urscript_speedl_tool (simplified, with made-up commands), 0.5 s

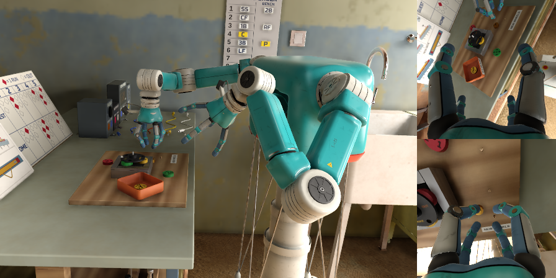R -181 358 1145, 0 100 -1, 82 0 58, 35, tips 0 -24 123, 24 0 123, 0 24 124, -25 0 124. L -14 247 917, -62 69 38, 44 -9 89, 126, tips 0 73 123, 73 0 123, 0 -73 123, -73 0 123. Base. Camera 431, 1 28 96, 100 -5 0

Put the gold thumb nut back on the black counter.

right: speedl(in_tool([-0.055, -0.022, 0.000, -0.01, 0.00, -0.13]), a=5)
right: rq_move(184)
right: set_thumb([0.000, 0.000, 0.000])
right: set_index([0.000, 0.000, 0.000])
right: set_middle([0.000, 0.000, 0.000])
right: set_ring([0.000, 0.000, 0.000])
left: speedl(in_tool([-0.001, 0.002, -0.002, 0.01, 0.00, -0.01]), a=5)
left: rq_move(0)
left: set_thumb([0.000, 0.000, 0.000])
left: set_index([0.000, 0.000, 0.000])
left: set_middle([0.000, 0.000, 0.000])
left: set_ring([0.000, 0.000, 0.000])
set_base([0.012, 0.006, -0.101])
